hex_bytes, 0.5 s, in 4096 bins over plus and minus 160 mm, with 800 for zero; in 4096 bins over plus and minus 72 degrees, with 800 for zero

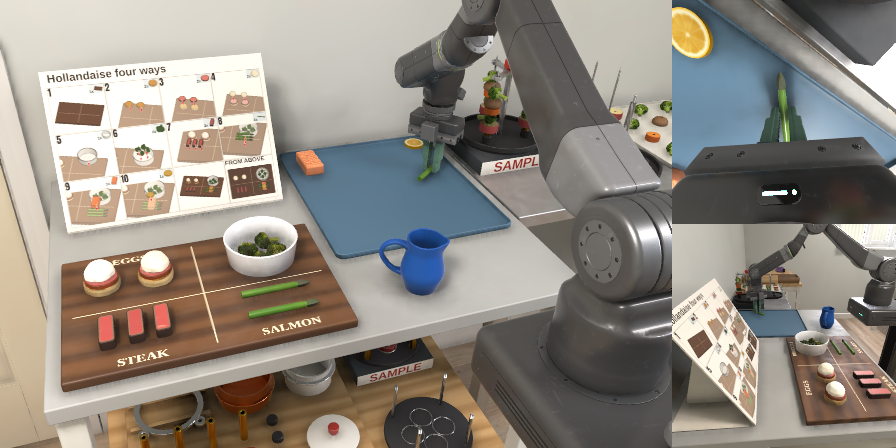R 232 672 1265, 0 100 0, 84 0 -54, 12. Base. Camera 696, 1 55 83, 100 -3 0

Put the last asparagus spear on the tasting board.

7FB7F5724800800800E6D800800800
